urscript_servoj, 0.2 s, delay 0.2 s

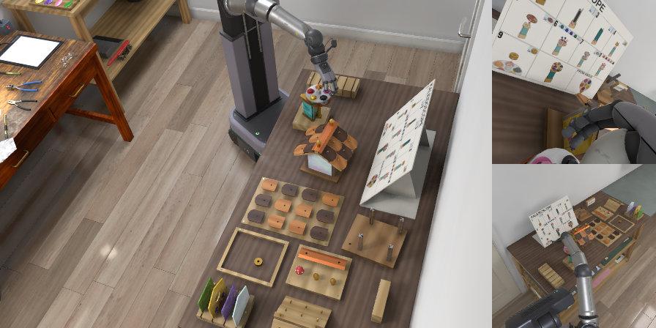R joints 122 11 21 47 -43 -46 32, 707 -188 189, 0 -1 -100, 97 -26 0, 28, tips 13 19 105, 20 60 105, 6 59 105, -8 34 55. Torso joints 737. Base. Camera 1750 -1174 1527, -56 30 -77, 61 78 -13
servoj([2.1363, 0.1855, 0.3647, 0.8154, -0.7462, -0.8036, 0.5539])
rq_move(166)
set_thumb([0.013, 0.019, 0.105])
set_index([0.020, 0.060, 0.105])
set_middle([0.006, 0.059, 0.105])
set_ring([-0.008, 0.034, 0.055])
set_torso([0.737])
set_base([0.000, 0.000, 0.0000])

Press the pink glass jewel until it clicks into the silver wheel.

servoj([2.1283, 0.1840, 0.3606, 0.8190, -0.7478, -0.7922, 0.5601])
set_base([0.000, 0.000, 0.0001])
